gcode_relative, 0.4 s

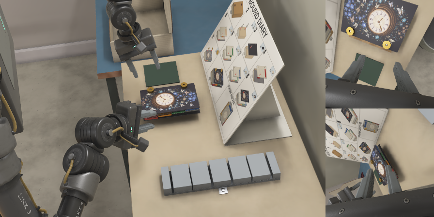R 425 -57 141, 70 50 -52, -35 -40 -85, 25. L 473 180 117, 22 -6 -97, -97 7 -22, 60. Base. Camera 279 -1019 1100, 14 71 -69, 96 -27 -9

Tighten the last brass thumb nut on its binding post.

T2 G91 G1 X0.6 Y14.5 Z13.2 A-3.0 B-5.4 C9.1 S60.3
